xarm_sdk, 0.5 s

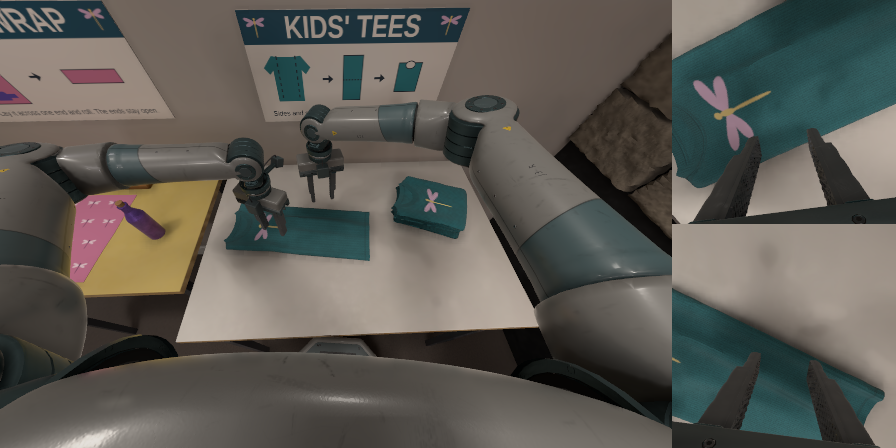R 623 77 92, -2 0 -100, 28 -96 -1, 52. L 488 213 93, -1 0 -100, -31 -95 1, 52. Base. Head 3 56. Camera 127 6 669, 55 3 -83, 5 -100 0
right.set_servo_cartesian([623.5, 76.8, 91.9, -179.5, 0.9, 16.5])
right.set_gripper_position(348)
left.set_servo_cartesian([487.5, 213.3, 92.7, 179.6, 0.7, -17.9])
left.set_gripper_position(346)
base.move(0.0, 0.0, 0.0)
head.move(3.0, 56.0)

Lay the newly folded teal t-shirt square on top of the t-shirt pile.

right.set_servo_cartesian([620.0, 125.6, 75.7, -179.9, 0.2, 4.6])
right.set_gripper_position(368)
left.set_servo_cartesian([465.9, 170.6, 76.4, 179.9, -0.2, -5.9])
left.set_gripper_position(366)
base.move(0.1, 0.0, 0.0)
